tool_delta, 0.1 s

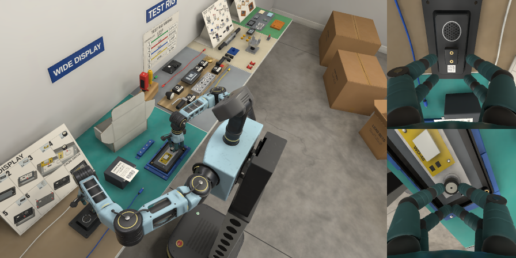R 37 1244 980, 0 100 1, -50 0 87, 18, tips 19 -17 131, 19 17 131, -19 7 127, -19 -7 127. L -317 1201 599, 0 100 0, -84 0 54, 42, tips 19 29 132, 19 -29 131, -19 -29 131, -19 29 131. Base. Camera 1299, 8 74 67, 99 -11 0

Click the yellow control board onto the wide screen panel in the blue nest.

R500500503501501500485t500509497i500485494m500498499r500502499 L500500500500500500499t500500499i500500500 B500500500
